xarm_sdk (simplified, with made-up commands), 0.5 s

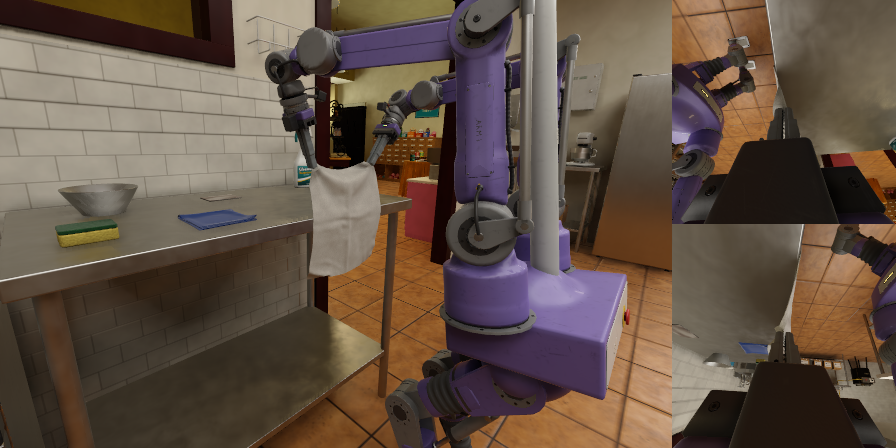R 376 -32 1045, 0 62 -79, -100 0 0, 2. L 376 219 1047, 0 -34 -94, 100 0 0, 2. Camera -283 774 1102, 69 -68 -25, -70 -71 2
right.set_servo_cartesian([376.5, -31.8, 1045.0, -179.9, 38.1, -90.0])
right.set_gripper_position(19)
left.set_servo_cartesian([376.4, 218.9, 1046.8, 179.9, 19.9, 89.8])
left.set_gripper_position(20)

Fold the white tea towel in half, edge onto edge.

right.set_servo_cartesian([462.7, -32.2, 998.7, -178.5, 37.9, -89.1])
right.set_gripper_position(0)
left.set_servo_cartesian([462.7, 219.2, 1000.5, 178.7, 20.1, 89.6])
left.set_gripper_position(48)
